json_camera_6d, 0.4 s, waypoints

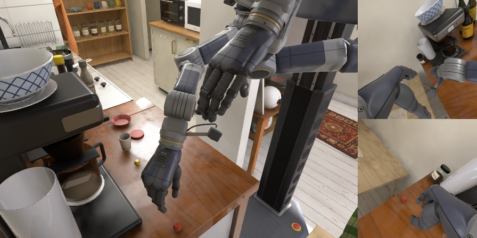R -24 202 581, 9 86 51, -50 48 -72, 21, tips 15 22 124, 15 72 125, 7 43 74, -10 40 66, -21 39 60. L 90 -36 460, 1 83 56, 79 -34 50, 96, tips 15 12 123, 21 -106 124, 4 -106 125, -13 -107 122, -28 -104 102. Camera 1462, -1 -83 -56
{"right": {"position": [-0.024, 0.202, 0.581], "rotation": [0.859, 0.196, -0.473, -0.505, 0.479, -0.718], "gripper": 0.021, "thumb": [0.015, 0.022, 0.124], "index": [0.015, 0.072, 0.125], "middle": [0.007, 0.043, 0.074], "ring": [-0.010, 0.040, 0.066], "little": [-0.021, 0.039, 0.060]}, "left": {"position": [0.090, -0.036, 0.460], "rotation": [-0.610, -0.437, 0.661, 0.792, -0.344, 0.504], "gripper": 0.096, "thumb": [0.015, 0.012, 0.123], "index": [0.021, -0.106, 0.124], "middle": [0.004, -0.106, 0.125], "ring": [-0.013, -0.107, 0.122], "little": [-0.028, -0.104, 0.102]}}

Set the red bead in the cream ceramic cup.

{"right": {"position": [-0.005, 0.228, 0.552], "rotation": [0.786, 0.188, -0.589, -0.602, 0.446, -0.662], "gripper": 0.020, "thumb": [0.015, 0.022, 0.124], "index": [0.015, 0.071, 0.125], "middle": [0.006, 0.043, 0.073], "ring": [-0.009, 0.040, 0.066], "little": [-0.021, 0.040, 0.059]}, "left": {"position": [0.119, -0.040, 0.414], "rotation": [-0.610, -0.436, 0.661, 0.792, -0.343, 0.505], "gripper": 0.096, "thumb": [0.015, 0.012, 0.123], "index": [0.021, -0.106, 0.124], "middle": [0.004, -0.106, 0.125], "ring": [-0.013, -0.107, 0.122], "little": [-0.028, -0.104, 0.102]}}
